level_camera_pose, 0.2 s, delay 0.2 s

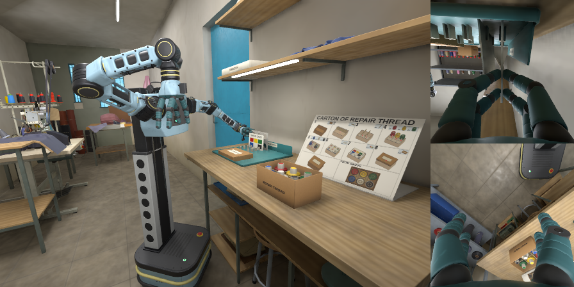R -141 58 664, 0 100 0, 31 0 95, 112, tips 19 -66 131, 19 66 131, -19 66 131, -19 -66 131. L 275 253 1515, 42 14 -90, 90 3 43, 0, tips 19 7 131, 19 -8 131, -19 -8 131, -19 7 131. Base. Camera 354, -1 20 98, 100 5 0
R465515416500600500531500595112t500500500i500500500m500500500r500500500 L569563629542514410590503543000t500500500i500500500m500500500r500500500 B500500500

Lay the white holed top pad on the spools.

L567548631543514411590505544000t500479488i500531480m500529481r500472481
